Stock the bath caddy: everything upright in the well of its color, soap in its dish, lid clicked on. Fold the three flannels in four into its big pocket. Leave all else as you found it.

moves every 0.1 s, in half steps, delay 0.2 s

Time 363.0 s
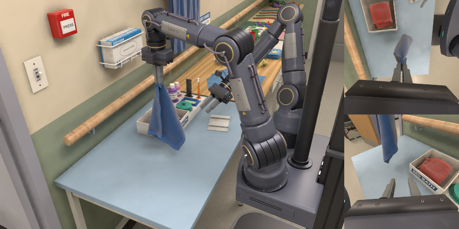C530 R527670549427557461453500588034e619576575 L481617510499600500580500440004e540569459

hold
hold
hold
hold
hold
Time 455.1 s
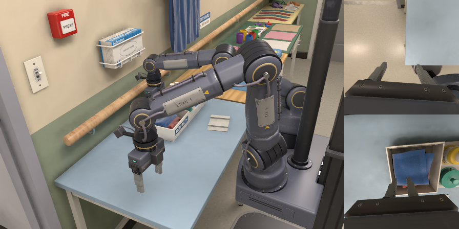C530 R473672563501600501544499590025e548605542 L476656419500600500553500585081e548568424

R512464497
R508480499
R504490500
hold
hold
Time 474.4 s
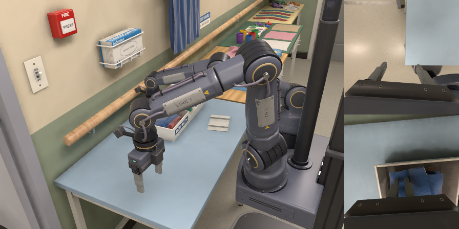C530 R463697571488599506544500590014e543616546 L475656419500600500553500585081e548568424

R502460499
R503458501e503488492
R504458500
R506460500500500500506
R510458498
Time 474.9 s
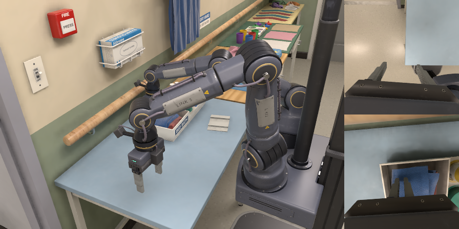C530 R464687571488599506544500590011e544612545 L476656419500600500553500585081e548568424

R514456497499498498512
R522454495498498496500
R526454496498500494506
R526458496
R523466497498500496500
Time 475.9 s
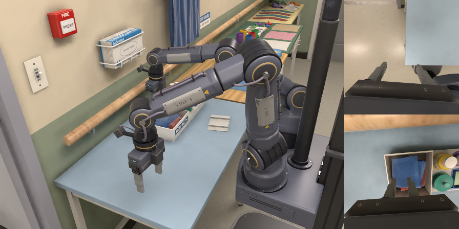C530 R471670569492600504544500590028e550601544 L476656419500600500553500585081e548568424

hold
R513496499498500501503
R527492498497500499509
R547484494
R566478492499498498516
R582472490499498498500
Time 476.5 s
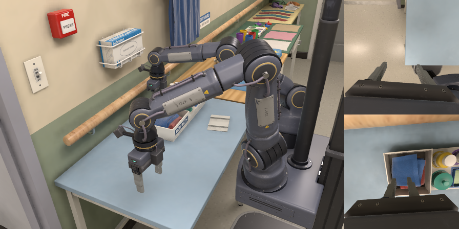C530 R474669569493600503544501590028e554596543 L476656419500600500553500585081e548568424

R595470489498498496507
R599470488498498496500
R599470490498498496507
R598472492498498496500
R600474496498498496504
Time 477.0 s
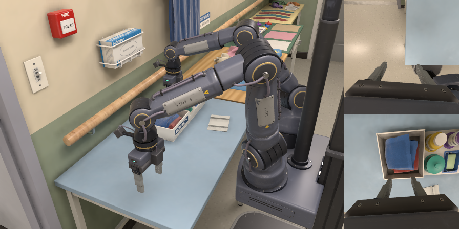C530 R496662566494600502542501591058e573578541 L476656419500600500553500585081e548568424

R600480502498498496500e578464501
R601484510498498496503
R602488517498498496500
R599492520498498496504
R600496524
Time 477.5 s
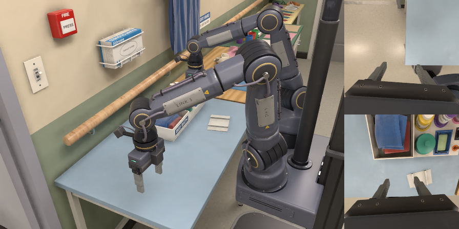C530 R522657566497600501540501591066e595568543 L476656419500600500553500585081e548568424

R600496524499498498503
R600494524
R600494524499498498503
R600496524500498496500
R600496522500498496503
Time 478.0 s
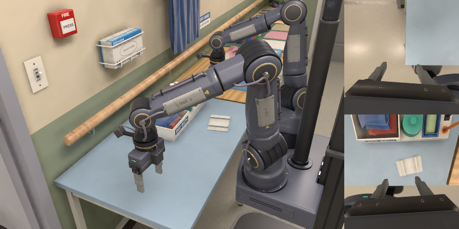C530 R547656572498600500539501592076e619566550 L476656419500600500553500585081e548568424

R593496520 L502498499
R585494517
R564496513
R545498510499498498500
R524498505
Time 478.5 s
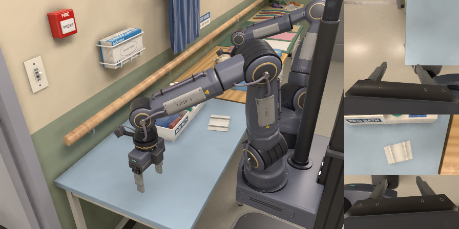C530 R570655577499600500538501593079e644572558 L476656419500600500553500585081e548568425

hold
R502498499
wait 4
R501500497
hold
hold
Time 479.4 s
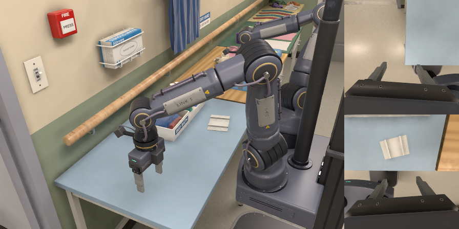C530 R575655578500600499537500593079e647573558 L476656419500600500553500585081e548568424

hold
hold
hold
hold
hold
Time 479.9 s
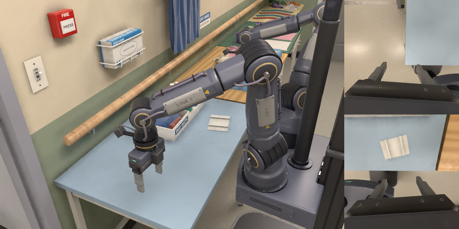C530 R575655578500600499537500593079e647573558 L476656419500600500553500585081e548568424

hold
hold
hold
hold
hold
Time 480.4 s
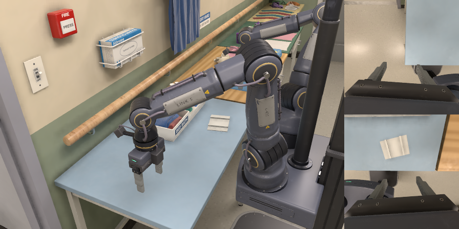C530 R575655578500600499537500593079e647573558 L476656419500600500553500585081e548568424

done
